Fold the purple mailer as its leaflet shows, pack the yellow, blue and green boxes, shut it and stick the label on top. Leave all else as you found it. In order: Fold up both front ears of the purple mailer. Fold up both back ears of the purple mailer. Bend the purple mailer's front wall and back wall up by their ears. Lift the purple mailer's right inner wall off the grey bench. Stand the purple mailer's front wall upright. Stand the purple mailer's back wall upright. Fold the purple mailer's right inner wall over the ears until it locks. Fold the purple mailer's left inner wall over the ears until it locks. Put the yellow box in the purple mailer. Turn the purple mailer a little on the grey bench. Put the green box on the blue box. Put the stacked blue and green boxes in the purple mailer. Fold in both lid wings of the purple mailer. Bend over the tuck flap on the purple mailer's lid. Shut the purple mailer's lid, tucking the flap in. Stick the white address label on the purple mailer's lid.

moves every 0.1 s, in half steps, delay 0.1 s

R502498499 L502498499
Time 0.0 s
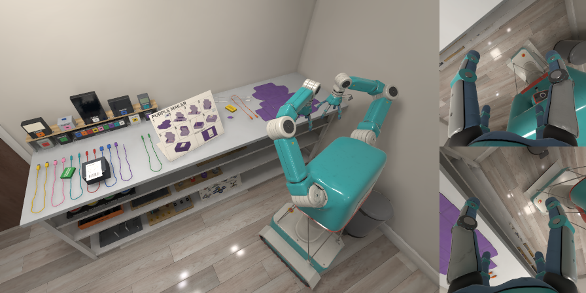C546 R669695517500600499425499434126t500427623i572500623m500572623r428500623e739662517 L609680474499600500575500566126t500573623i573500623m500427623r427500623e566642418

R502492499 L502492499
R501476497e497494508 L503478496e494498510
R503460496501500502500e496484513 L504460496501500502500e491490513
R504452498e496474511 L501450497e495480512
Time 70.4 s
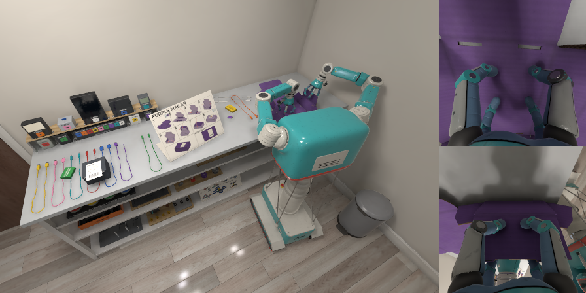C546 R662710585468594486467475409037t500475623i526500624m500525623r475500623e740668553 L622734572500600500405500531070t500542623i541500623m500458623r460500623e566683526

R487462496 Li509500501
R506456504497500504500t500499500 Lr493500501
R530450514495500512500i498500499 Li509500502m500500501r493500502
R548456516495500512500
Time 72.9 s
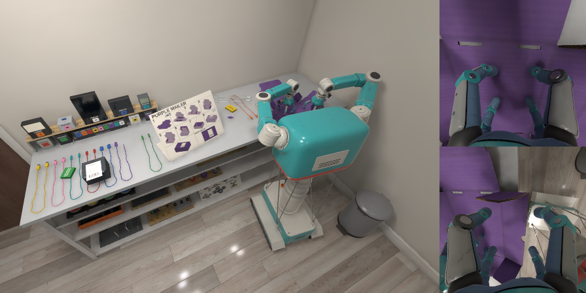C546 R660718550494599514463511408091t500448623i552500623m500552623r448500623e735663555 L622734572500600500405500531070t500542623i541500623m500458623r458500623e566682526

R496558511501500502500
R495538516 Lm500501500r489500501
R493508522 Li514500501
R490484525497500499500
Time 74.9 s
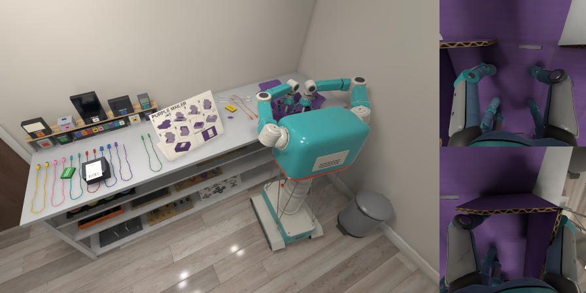C546 R652734567501600496464497407092t500447623i552500623m500553623r448500623e723675562 L622734572500600501405500531070t500542623i544500623m500458623r454500623e566682526

Rm500495501 Li513500501m500501500r500500501
Li512500501r501500501
R499522507i497500500 L500508500t500502500i514500501m500498500r500500501
R500522504m500494501r498500501 L499490498498504501500
R499522503 L499460498500506500500
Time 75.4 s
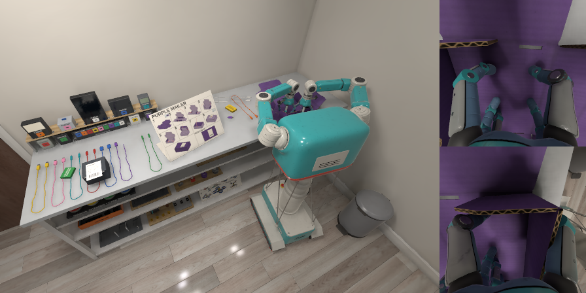C546 R652735567501600497464497407092t500447623i552500623m500553623r448500623e723675562 L622733572500600500405500531071t500542623i547500623m500458623r453500623e566682526

R502520499496500496500 L497426499501506497500i496500500r502500500
Ri499500500m500497500 L489412496504506489500i489500499r503500499
Ri501500500 L475412495509504478500i488500499
Rm500499500 L461418498515500463500
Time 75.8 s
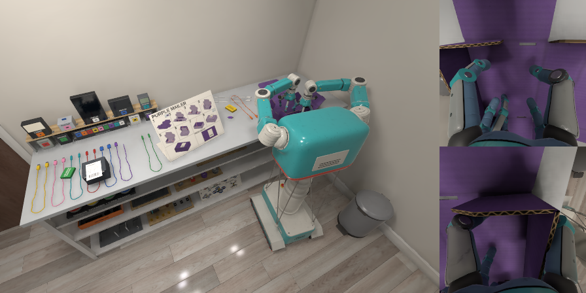C546 R652735568500600498463498407090t500447623i550500623m500550623r447500623e724675562 L621721571503600501406502535074t500544623i552500624m500456623r455500624e563676526

Rt500501501i502500500m500500501 L453432504520494452500i496500500
Rm500501501 L454448519522484446500e386540470
Ri502500501 L461466538519474444500
Ri502500500m500501500 L469480549516468443500
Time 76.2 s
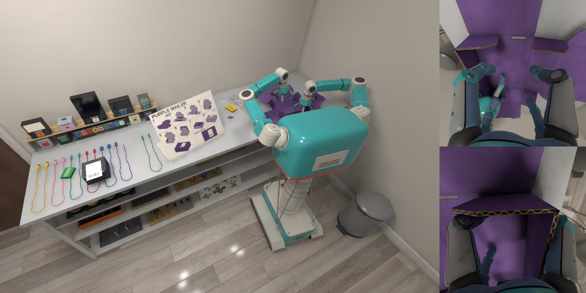C546 R651735568500600498463498407091t500447623i551500623m500551624r447500623e724675562 L613705572536592517410529533074t500544623i544500623m500456623r457500623e538678522

L473484554515464445500
Rr500500502 L474486556515464445500
Rt500502500 L474488556516464443500
L475494553514464444500
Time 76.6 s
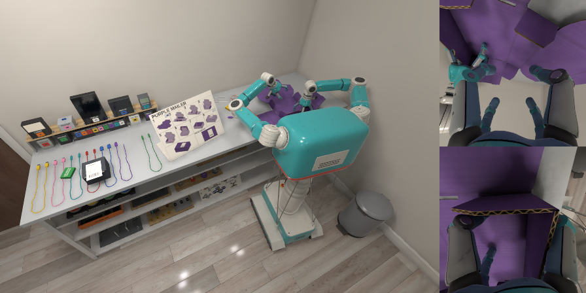C546 R652735568500600498463498407092t500447623i553500623m500553624r447500623e724675562 L607700584563567540424562516074t500544623i544500623m500456623r456500623e526691515

L476500550514466444500
L481516546512474444500
Ri499500500r500500501 L483540538510484448500
L488548529507490456500
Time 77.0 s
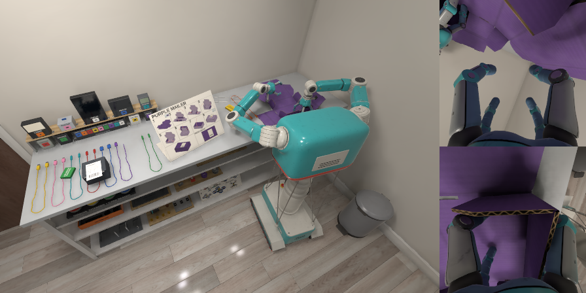C546 R651735568499600498463498407093t500447623i553500623m500553624r447500623e724675562 L602700595572531562454588509074t500544623i544500623m500456623r456500623e523709508

Rm500499499 L489540519504492469500
L495522512503496483500
hold
L501502502
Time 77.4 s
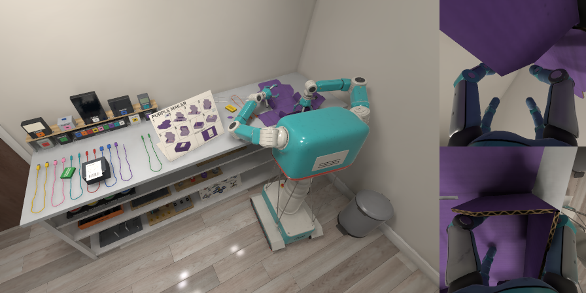C546 R651735568499600498463498407092t500447623i553500623m500552623r447500623e724675562 L600708600574511567476597510074t500544623i544500623m500456623r456500623e527722503

L503506501500500500500
hold
Rt500503500m500500501
L504506498e491490500
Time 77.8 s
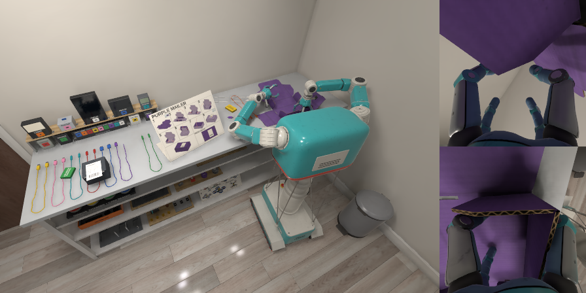C546 R651735568499600498463498407092t500447623i553500623m500552623r447500623e724675562 L600707600574510567476596512074t500544623i544500623m500456623r456500623e527722503

Le473464505
L498494501e461440511
Le465436511
Rt500503501 Le474438511
